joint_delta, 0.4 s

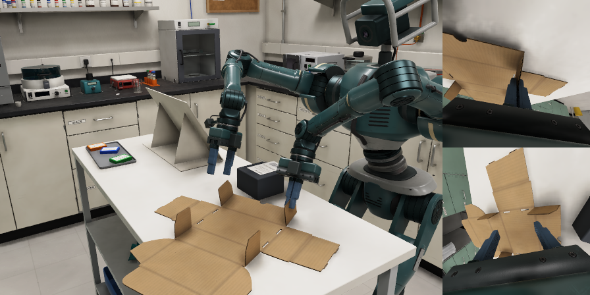R joints 114 40 -119 99 -87 59 -50, 545 -170 132, 34 11 -93, -89 -29 -36, 73. L joints 112 3 -122 109 -106 72 127, 438 14 63, 48 17 -86, -32 95 1, 2. Torso joints 378. Base. Camera 1144 684 555, -55 -77 -32, -81 59 -3

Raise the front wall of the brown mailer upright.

R500500500499500500500500 L464579553418665470287498 B500500500
